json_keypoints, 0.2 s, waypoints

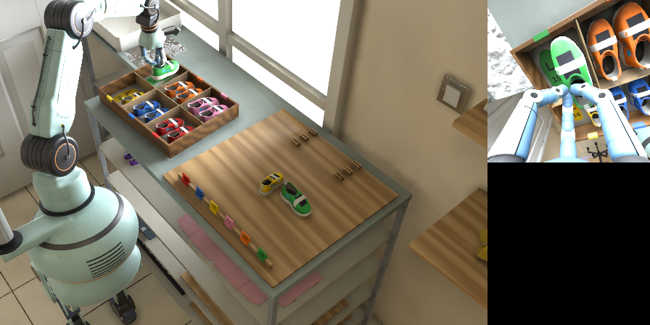R 234 -526 932, 3 -7 -100, -64 76 -8, 1, tips 0 -9 146, 9 5 146, -6 2 145. Base. Camera -1265 309 2144, 54 -45 -71, -63 -77 1
{"arm": {"points": [230.4, -516.9, 1052.1, 241.2, -534.1, 933.3, 227.4, -517.7, 931.6], "thumb": [0.0, -9.2, 145.7], "index": [9.3, 5.1, 146.5], "middle": [-6.2, 1.5, 145.5]}, "base": [0.0, 0.0, 0.000]}

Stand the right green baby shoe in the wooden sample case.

{"arm": {"points": [230.5, -516.6, 1046.5, 240.5, -534.7, 927.8, 227.7, -519.4, 926.1], "thumb": [0.0, -1.4, 141.6], "index": [-3.0, -2.2, 139.0], "middle": [4.5, -2.9, 138.9]}, "base": [-0.1, 0.0, 0.000]}
